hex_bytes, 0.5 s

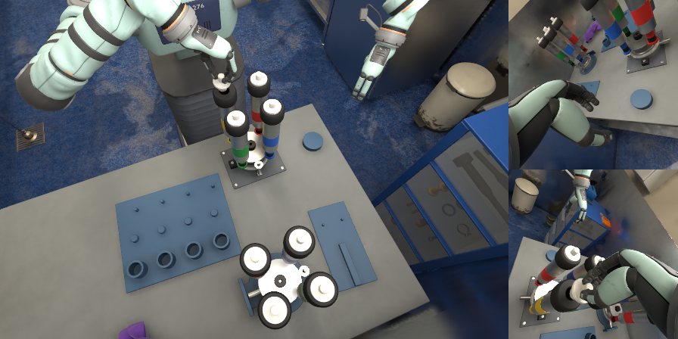R -78 440 420, 0 100 0, 97 0 -26, 6, tips 11 29 104, 20 47 106, 5 48 106. L 265 575 499, 0 100 0, 42 0 91, 43, tips 13 -11 104, 20 -67 105, 5 -67 105. Base. Camera 1578, -2 91 42, 100 2 0

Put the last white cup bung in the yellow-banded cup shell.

81480094879F7C3800FFF80080080080080080080080080080080080080080080075A800800800800800800800800800800800800
